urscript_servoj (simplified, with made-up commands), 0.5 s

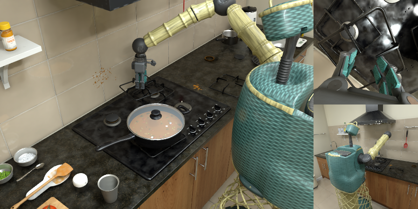R joints 123 15 44 87 -50 -61 18, 818 -19 130, 0 2 -100, -50 86 2, 56. Torso joints 629. Base. Camera -261 1117 1098, 53 -62 -58, -77 -64 -1
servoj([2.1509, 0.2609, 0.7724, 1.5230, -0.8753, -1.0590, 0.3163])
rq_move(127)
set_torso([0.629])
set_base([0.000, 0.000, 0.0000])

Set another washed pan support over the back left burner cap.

servoj([2.0504, 0.0499, 0.8536, 1.3568, -0.8608, -1.0864, 0.2680])
rq_move(149)
set_base([0.000, 0.000, 0.0004])
